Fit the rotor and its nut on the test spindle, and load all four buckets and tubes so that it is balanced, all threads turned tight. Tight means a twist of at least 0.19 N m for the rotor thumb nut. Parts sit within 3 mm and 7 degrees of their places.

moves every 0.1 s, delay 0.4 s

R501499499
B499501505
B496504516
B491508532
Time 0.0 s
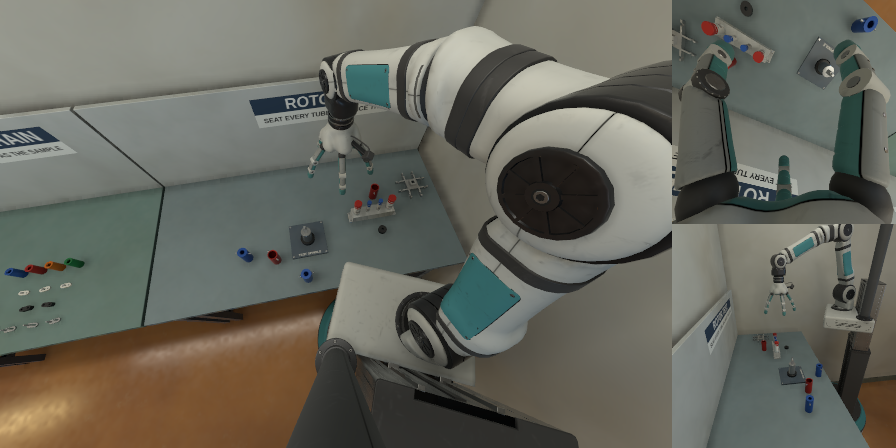C565 R504625356500600500403500524158t500410647i585472647m553573647r447573647l415472647e543524270

B487512546
B484515557
B482516565
B480517568
B481517567
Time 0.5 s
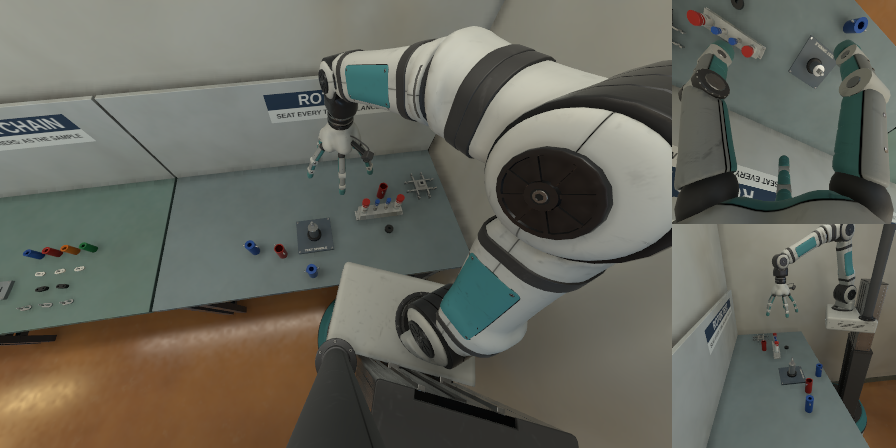C565 R503625356500600500403500524158t500410647i585472647m553573647r447573647l415472647e544524270

B483515562
B485512553
B489510541
B493507527
hold
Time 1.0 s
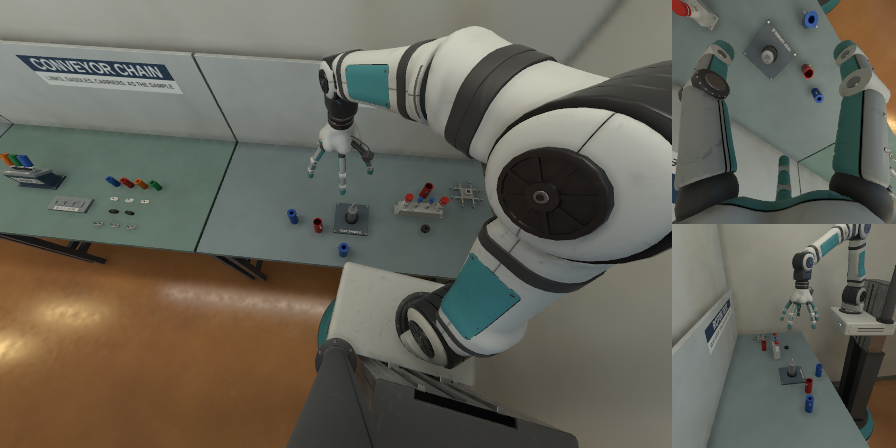C565 R504625356500600500403500524158t500410647i585472647m553573647r447573647l415472647e544524270

hold
hold
hold
hold
hold
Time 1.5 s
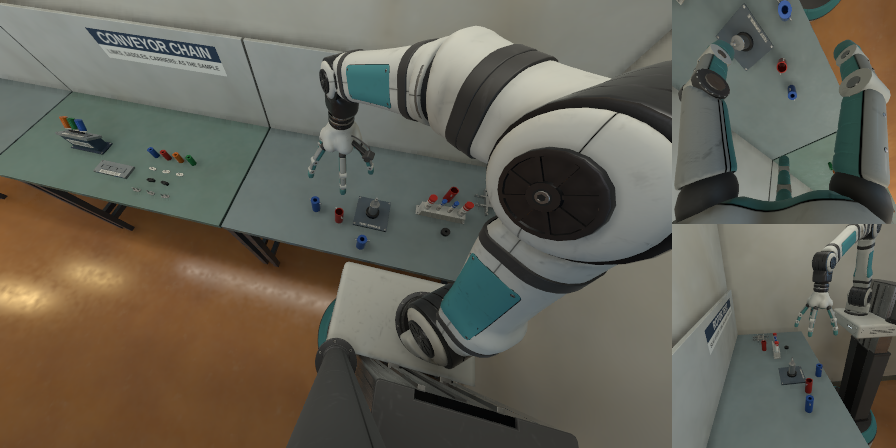C565 R504625356500600500403500525158t500410647i585472647m553573647r447573647l415472647e544524270

hold
hold
R513503500t500502500i498501500m499499500r501499500l502501500
R525508502t500505500i495502500m497496500r503496500l505502500
R537512504t500508500i492503500m495493500r505493500l508503500
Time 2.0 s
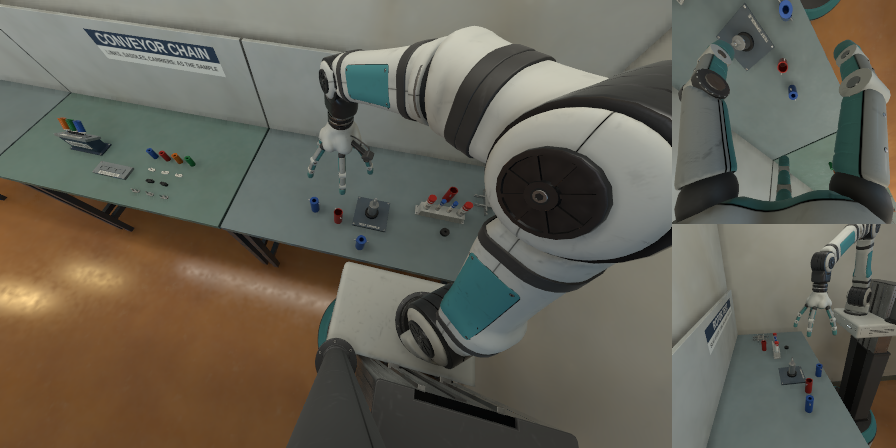C565 R504625356500600500403500524158t500410647i585472647m553573647r447573647l415472647e543524270

R545514505t500510500i491503500m494492500r506492500l509503500
R549515505t500510500i490503500m494492500r506492500l510503500
R550516505t500507500i490503500m494492500r506492500l510503500
R550517505t500506500i490503500m494491500r506491500l510503500
R550517505t500505500i490503500m494491500r506491500l510503500
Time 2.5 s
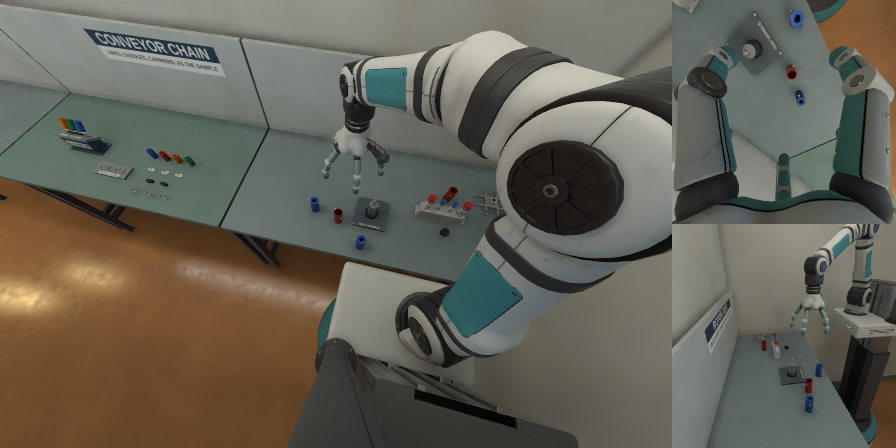C565 R519630358500600500403500524146t500419647i577475647m548566647r452566647l423475647e546524270

R550516505t500506500i490503500m494491500r506491500l510503500
R550516505t500507500i490503500m493491500r506491500l510503500
R549516505t500508500i489503500m493491500r507491500l511503500
R549516505t500508500i489504500m493491500r507491500l511504500
R550516505t500508500i489504500m493491500r507491500l511504500
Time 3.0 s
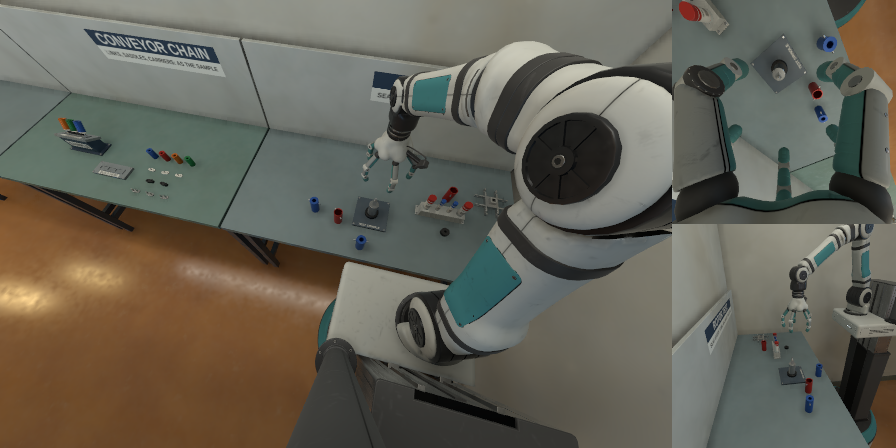C565 R546640361499600500403500524118t500430647i562480647m539553647r461553647l438480647e551525274

R550516505t500509500i489504500m493491500r507491500l511504500
R550516505t500509500i489504500m493490500r507490500l511504500
R550516505t500509500i489504500m493490500r507490500l511504500
R549516504t500510500i489503500m494491500r507491500l511503500
R549516504t500511500i494502500m497495500r503495500l506502500
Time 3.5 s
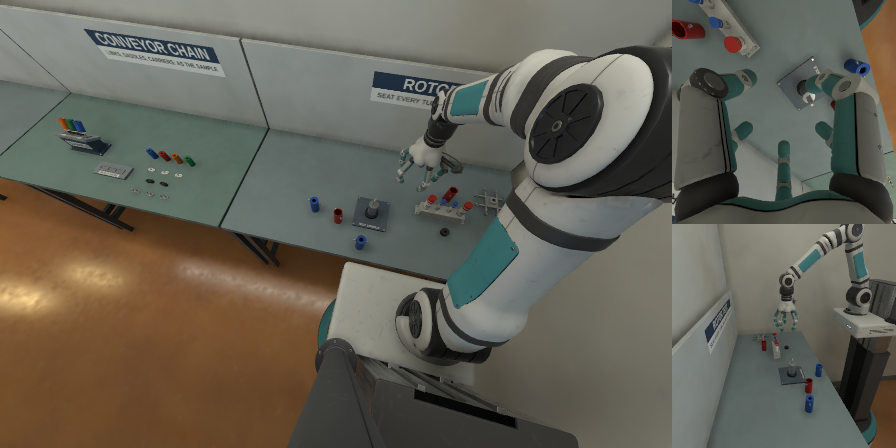C565 R573650365499600499403500524088t500442647i547485647m529540647r471540647l453485647e559528283

R550516505t500511499i496501499m498497499r503497499l504501499
R550516505t500511499
R549516505t500507498i489504496m493490496r507490496l511504496
R549516505t500501500i499500500m499499500r500499500l501500500
R549516505t500501501
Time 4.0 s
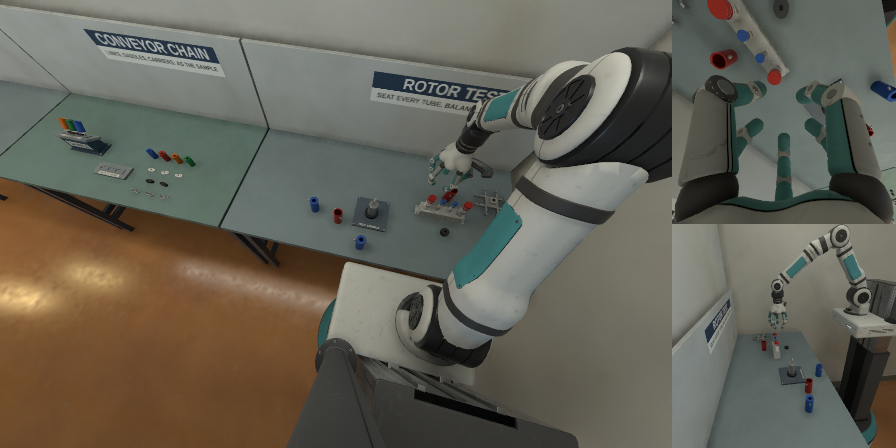C565 R601659368499600499403500524060t500458647i534489647m521529647r479529647l466489647e570535293

R549517505501499500500t500505499i496501499m497497499r502497499l504501499
R549517505t500514495i484505493m490486493r510486493l516505493
R549516505t500501500i503499501m502502501r499502501l497499501
R549516505t500496502
R548516505
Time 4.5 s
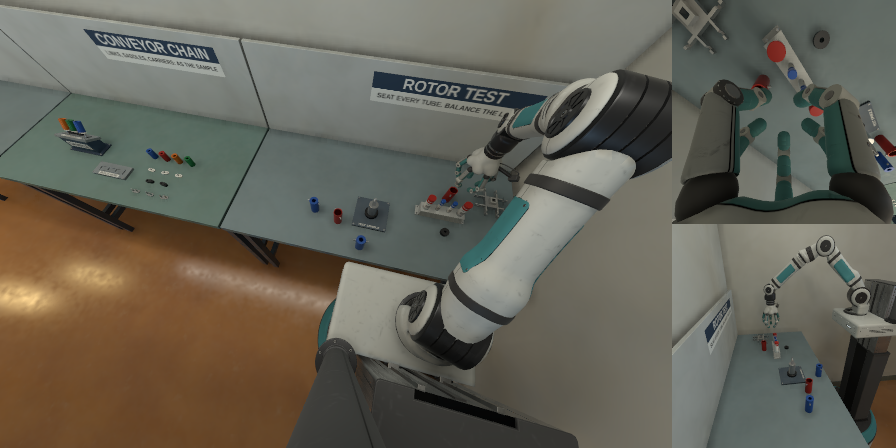C565 R628669371499600500403499524050t500465646i530490646m519526646r481526646l470490646e585546301

R548516506
R548516505
R544515504
R539513504
R527508503
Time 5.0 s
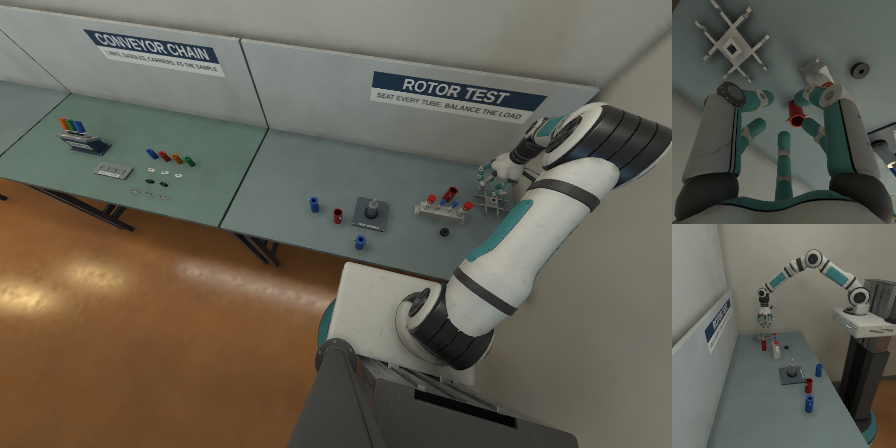C565 R655679374499600500403499524051t500466647i532489647m520527647r480527647l468489647e600563307

R516505501
R507501501
R501499500500500499500
hold
hold
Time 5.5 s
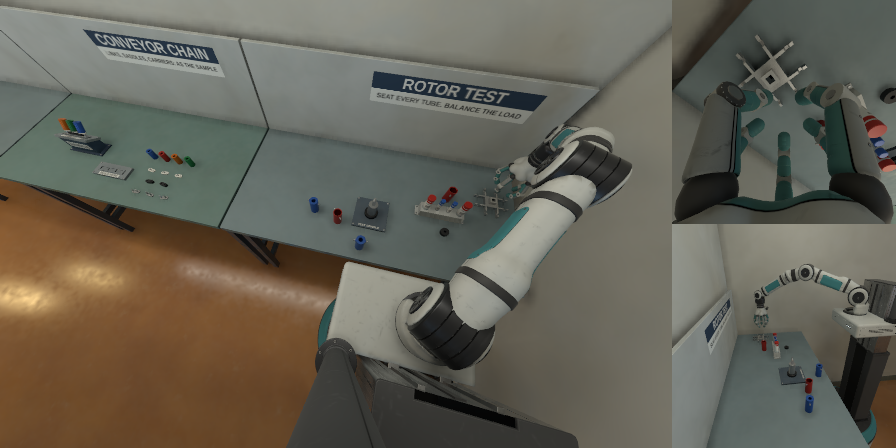C565 R673685376499600500403499524052t500466647i533489647m520527647r480528647l467489647e610580309

R499499499
hold
hold
R499498498
hold
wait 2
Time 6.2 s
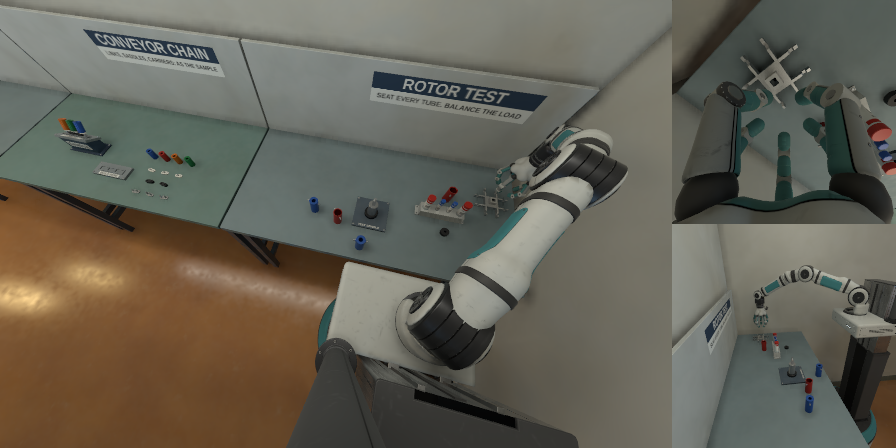C565 R674685377500600500403500524052t500466647i533489647m520527647r480528647l467489647e610581309

R500508501t500501500i499500500m499499500r501499500l501500500
R502518503t500505499i493502498m495494498r504494498l507502498
R504528504t500501500i499501500m499499500r501499500l502501500
R506534505t500503499i496502499m497496499r503496499l504502499
R505533505t500500501i501500501m501502501r499501501l499500501
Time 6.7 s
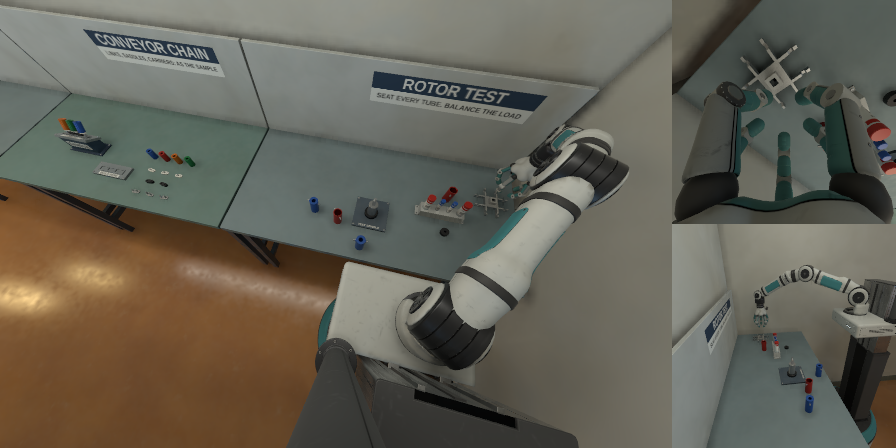C565 R674686377500600500403500524052t500466647i533489647m520527647r480527647l467489647e610582310

R504528504
R503519502
R501511500m501501500r499501500
R500504500
hold
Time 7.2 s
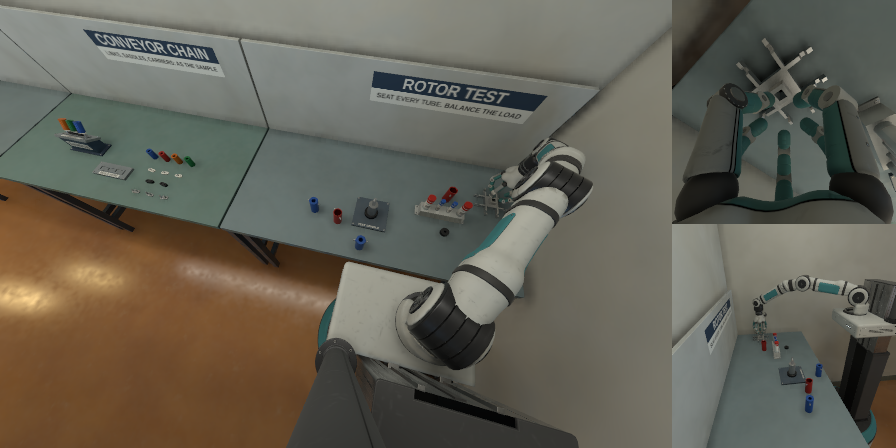C565 R677704380499600500403500524046t500469647i530491646m518525646r482525646l470491646e613599312

hold
hold
hold
R502506496
R504514493t500503499i498500500m499499500r501499500l502500500
R502516495t500507499i495502500m497496500r503496500l505502500
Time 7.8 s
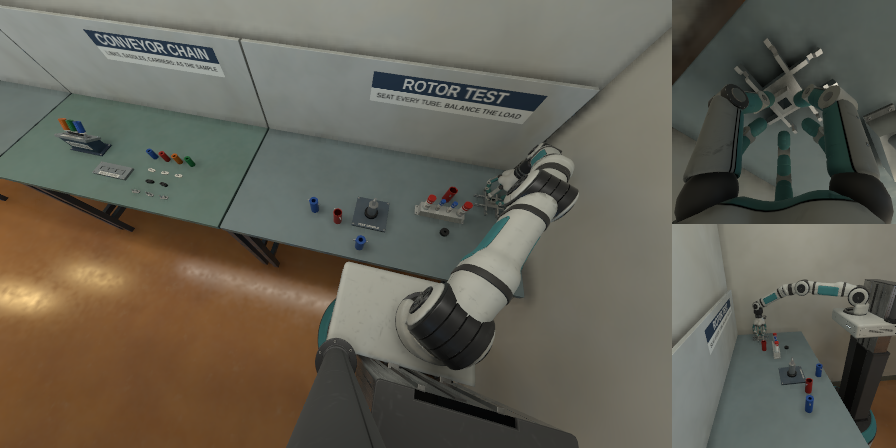C565 R678707380500600500403500524047t500468647i530490647m519526646r481526647l470490647e613603313

R500512498t500510500i491503500m495493500r505493500l509503500
R499506499t500511500i489503500m494491500r506491500l510503500
Rt500504500i494502500m494492500r504494500l506502500
Rt500504500i494502500m500499500r500500499l506502500
Rt500507497i492503496m496493496r505493496l507502496
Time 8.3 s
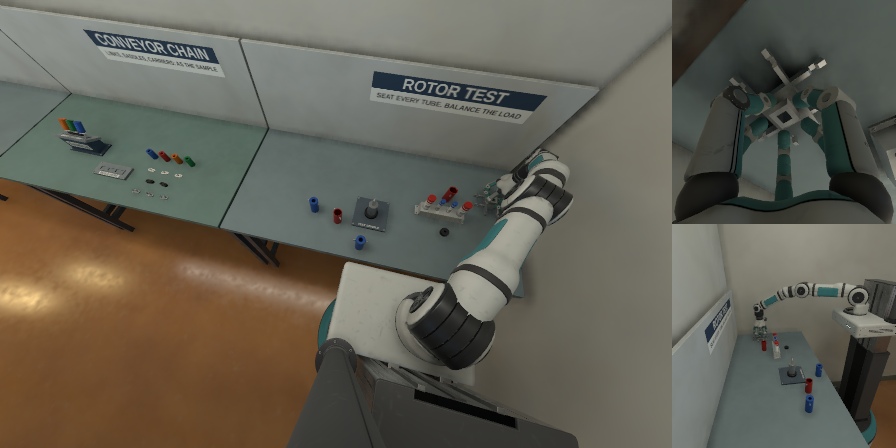C565 R679713378500600500403500523038t500475647i526492647m517523647r484523647l474492647e614608312

Rt500513493i484505491m491487491r510486491l515505491
Rt500517490i478506486m487480486r514480487l521506486
Rm488481487r512481487
Rm490482489r509482489l520505488
Rm492482489
Rm493482490r507481490
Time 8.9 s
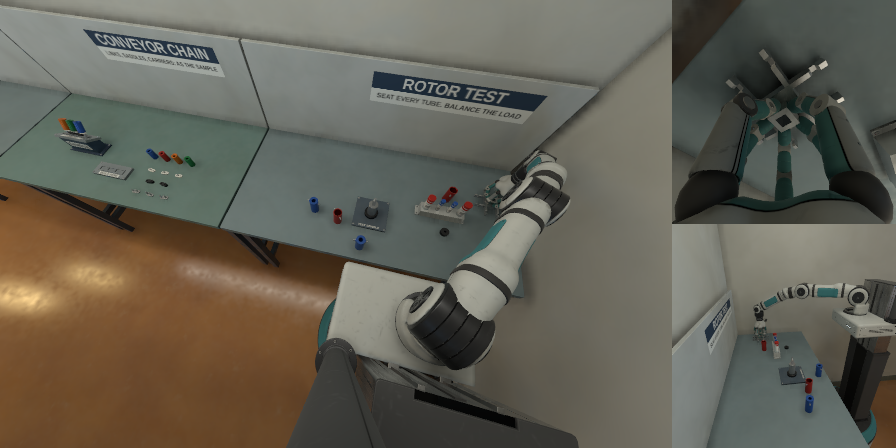C565 R679714378500600500403500524027t500480647i520494647m512519646r488519646l481494646e614609312

R499497499
hold
Rm494481490r506481489
hold
Rm495481490l520505488
Rm496481490r505481490
R499490499
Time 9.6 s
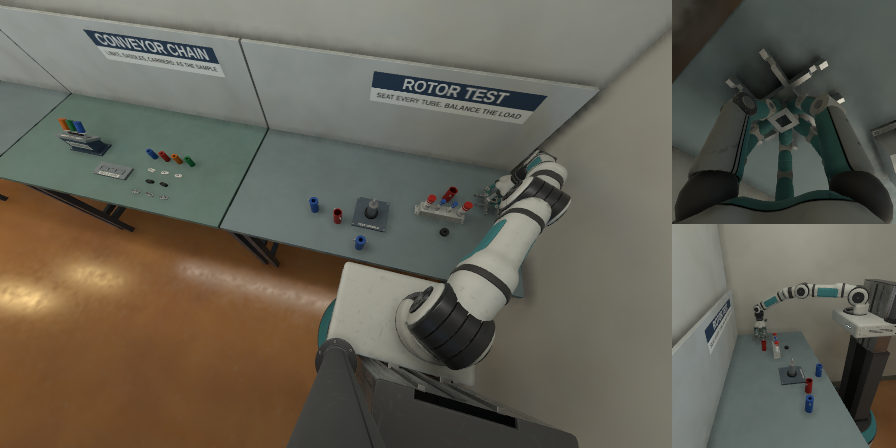C565 R679714378500600500403500524025t500480647i519494646m510518645r490518645l481494646e614608312

R498476499
R494463499
R488453498i479506486m496481490r504481490
R481451497
R472454496t500517490m497481491r503481490
R464461496
R458467496
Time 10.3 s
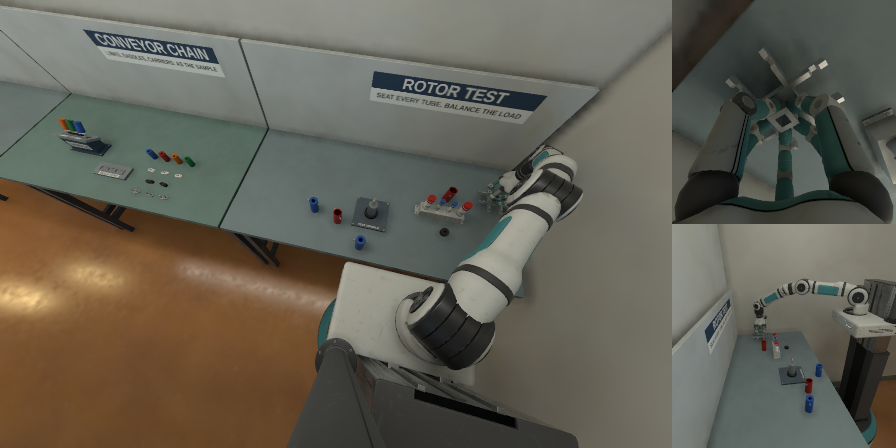C565 R677703378500600500403500524025t500479647i519494646m511518645r489517645l481494646e612593311

R454474495m498482491r502481491
R452479494
R451484494
R449488494
R448491495t500518490m499482492r501481491
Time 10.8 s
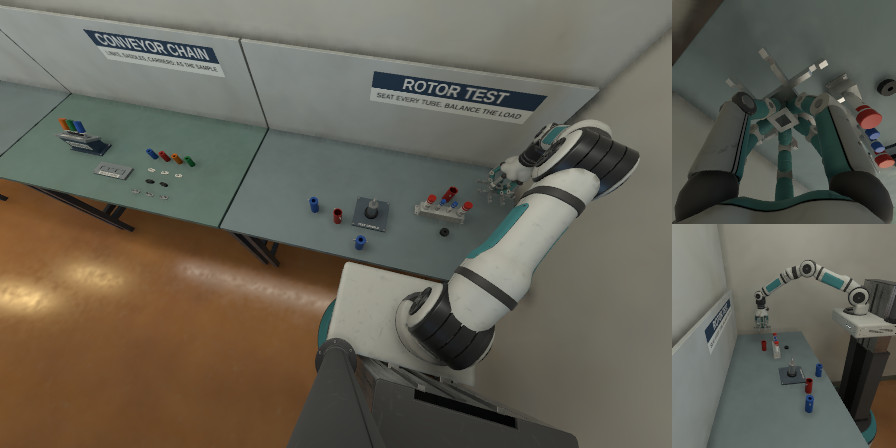C565 R662683377500600500403500524025t500479646i519494646m511517645r489517645l481494646e604570309

R449493495
R449494494
R449495494
R448496494m500481492r500481492
R448497494
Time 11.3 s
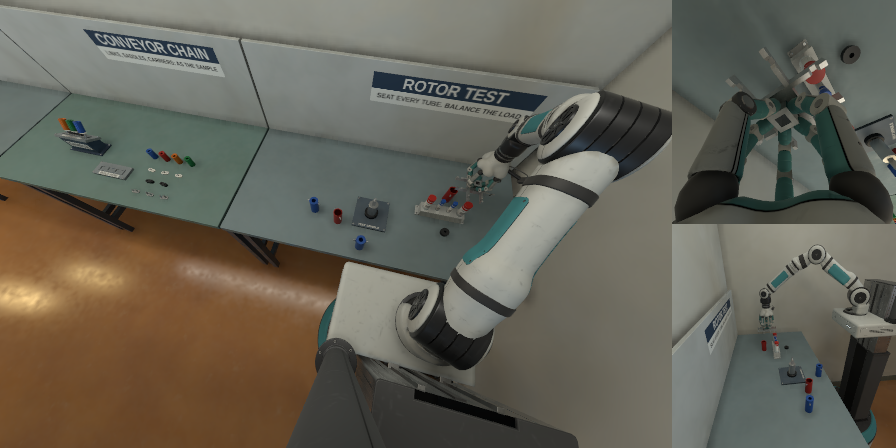C565 R632675374500600500403500524025t500479646i519494646m511517645r489517645l481494646e586550305

R449496494
R450496494
R449496494
R449496493i478506487m501481492r499481492
R449496494
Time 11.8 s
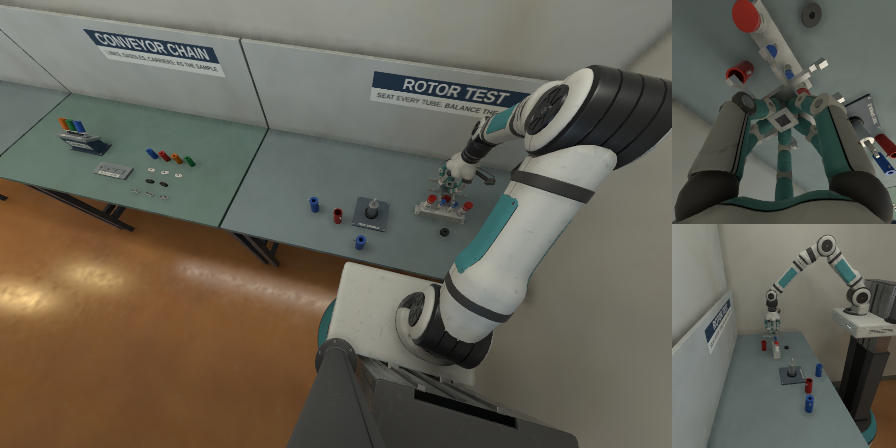C565 R603673372500600500403500524025t500479646i519494646m511517645r489517645l481494646e573541301

R449497494
R450496494
R450496494
R451497494
R452499494
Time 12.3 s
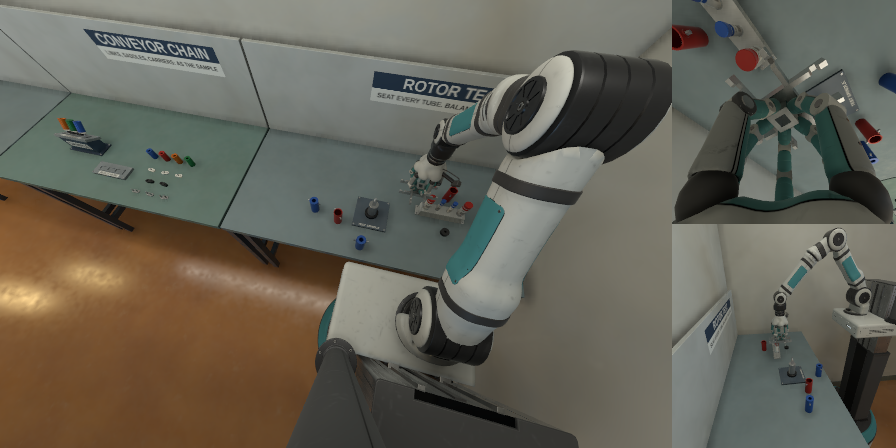C565 R575672369500600500403500524025t500479647i519493646m512517645r489517645l481494646e560537298

R462504495
R477511496
R491511497
R498504499
hold
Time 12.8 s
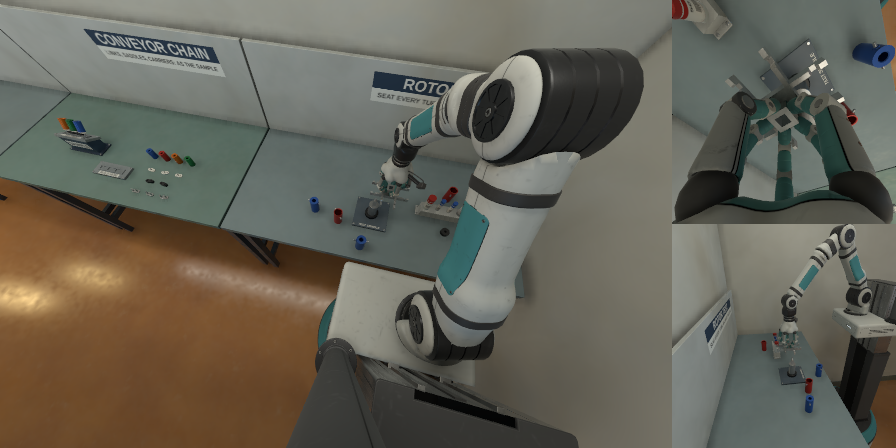C565 R547672367500600500403500524025t500479647i519493646m512517645r489517645l481494646e550535297

hold
Rt500519489i478506486m501482492l521505487
R501499499
R502500499
R503500499
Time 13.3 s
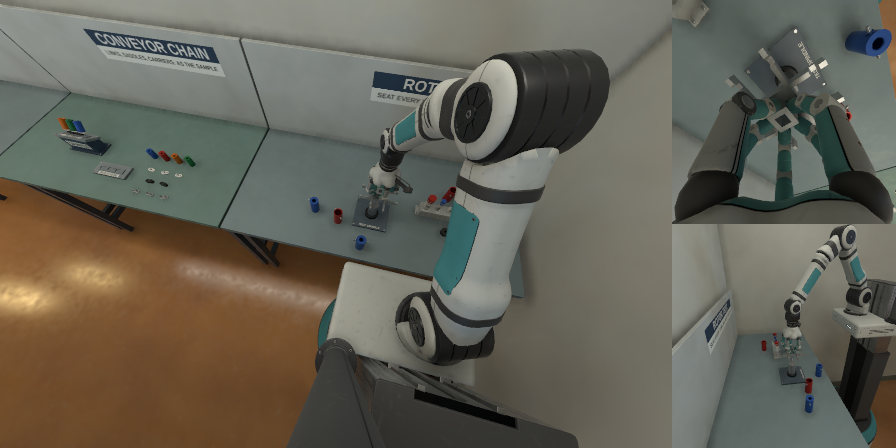C565 R543676366500600500403500524025t500479647i519493646m512517645r489517645l481494646e549537298

hold
hold
R496505497
R491511496500499500500
R493513497
R498512499
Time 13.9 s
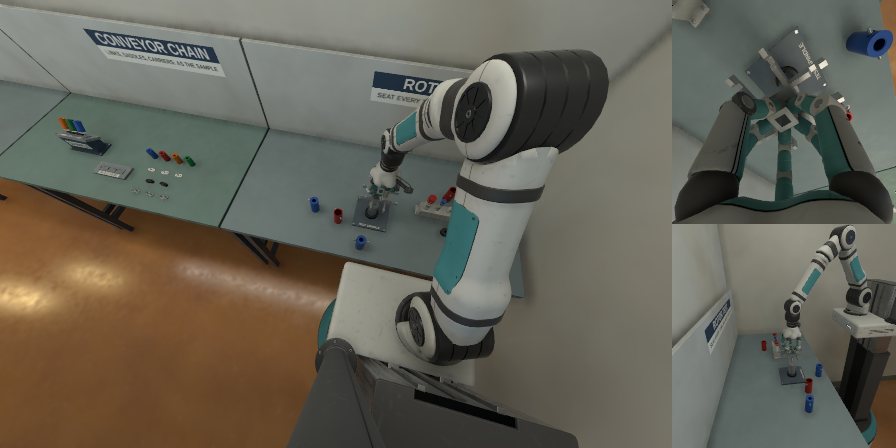C565 R543676366500600500403500523025t500479646i519493646m512517645r489517645l481493646e549537299

R501512499
R502512499
R501514498
R500515499i477505486m501483493r499482493
R501514498
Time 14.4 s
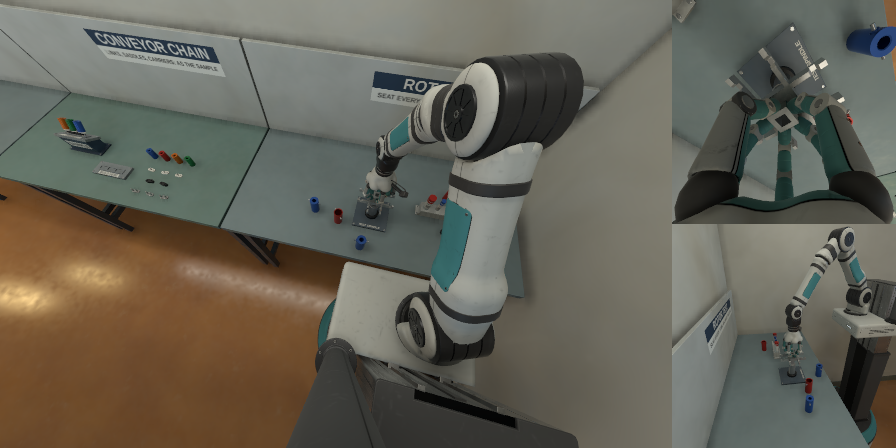C565 R541683366500600500403500523025t500479646i519493646m512517645r489517645l481493646e547540303

R501509499
hold
R501500498
hold
hold
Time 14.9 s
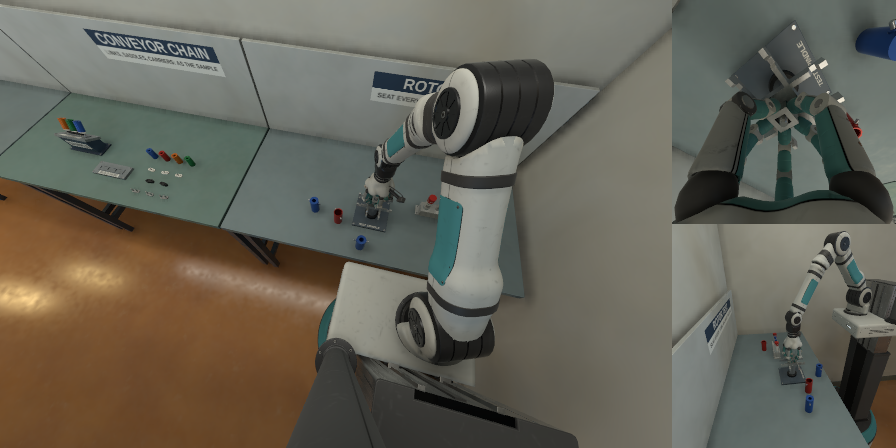C565 R541691365500600500403500523025t500479646i519493646m512517645r489517646l481493646e547544308

Rt500510495i488503494m499493497r502492497l511502495
Rt500501500i499500500m499500500r500499500l501500500
R501499499t500499500i501500500m501500500r499500500l499500500
Rm501500500r499500500
Rt500499499i500500499r499500499l500500499
Ri500499500m502500500r498500500l499499500
Rt500495500i504498500m504503500r496503500l495498500
Rt500490500i509497500m508508500r492507500l490497500
Ri511496500m508508500r493508500
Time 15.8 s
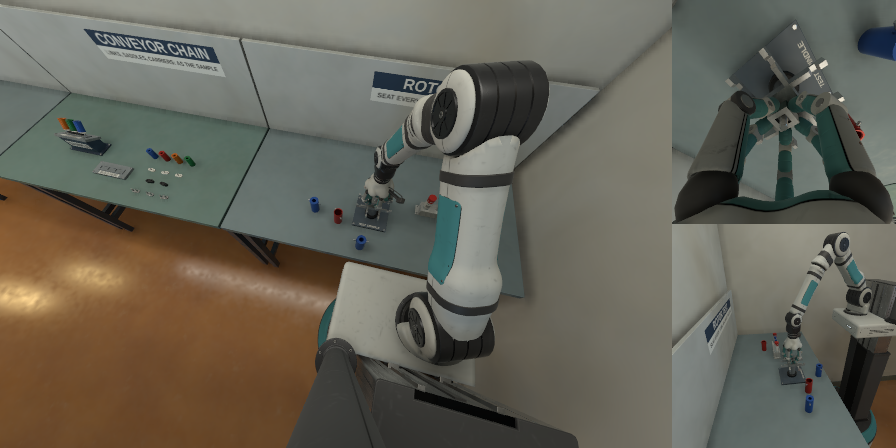C565 R541692366500600500403500523029t500477646i522493646m512519646r488519646l479493646e547544308

Ri507498500m504505500r496505500l494498500
Rt500499500i503499500m501501500
R501494498
R501482498
R506473496500501500500
R516470489500502500500
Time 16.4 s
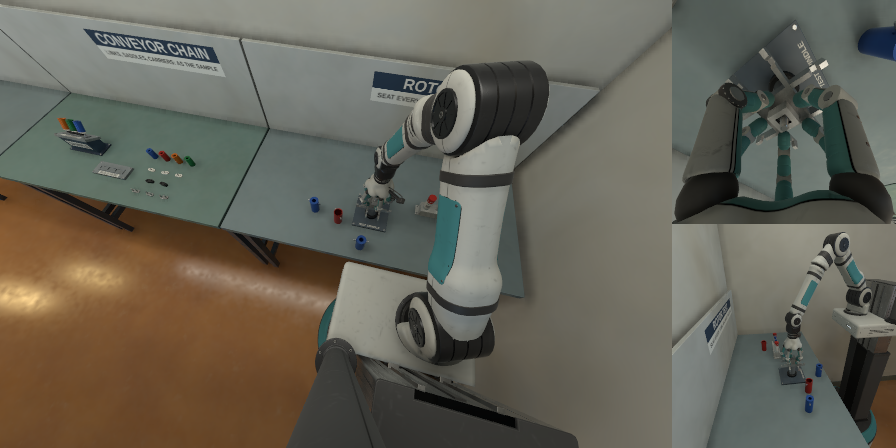C565 R541692366500600500403500523049t500467646i530490646m520527646r481526646l470490646e547545308

R528478482500503500500
R537495476500504500500
R540508474500505500500
R541514475500506500500
R542516477500505500500
